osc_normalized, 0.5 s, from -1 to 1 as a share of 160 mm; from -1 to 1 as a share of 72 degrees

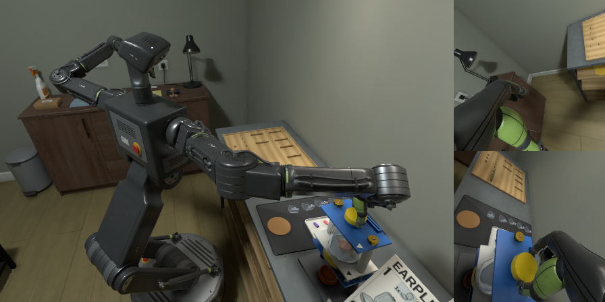R 165 -715 288, 6 -10 -99, 88 48 1, 29, tips 15 17 124, 15 78 125, 6 44 63, -10 42 56, -22 41 51. L 312 482 386, 0 0 -100, -100 0 0, 96, tips 15 12 123, 21 -106 124, 4 -106 125, -13 -107 122, -28 -104 102. Base. Camera -415 -793 815, 61 57 -55, 67 -74 -3

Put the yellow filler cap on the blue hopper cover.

[0.000, 0.003, -0.043, 0.000, 0.000, 0.000, 0.70, 0.000, 0.000, 0.000, 0.000, 0.000, 0.000, 0.000, 0.000, 0.000, 0.000, 0.000, 0.000, 0.000, 0.000, 0.000, 0.000, 0.000, 0.000, 0.000, 0.000, 0.000, -1.00, 0.000, 0.000, 0.000, 0.000, 0.000, 0.000, 0.000, 0.000, 0.000, 0.000, 0.000, 0.000, 0.000, 0.000, 0.000, 0.000, 0.000, 0.000]
